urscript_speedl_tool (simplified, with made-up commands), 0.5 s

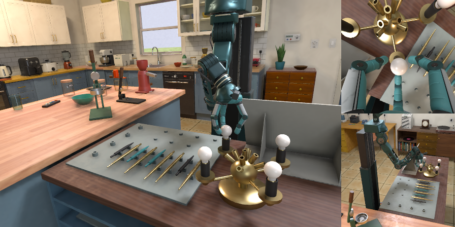R 181 309 722, -6 97 -25, -89 6 46, 53, tips 0 -35 153, 30 18 152, -30 17 153. Base. Camera 481, -2 31 95, 100 6 0

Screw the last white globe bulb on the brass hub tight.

speedl(in_tool([0.000, 0.000, 0.000, 0.00, 0.00, 0.00]), a=5)
rq_move(213)
set_thumb([0.000, 0.022, 0.000])
set_index([-0.016, -0.010, 0.000])
set_middle([0.017, -0.010, 0.000])
set_base([0.000, 0.000, 0.000])
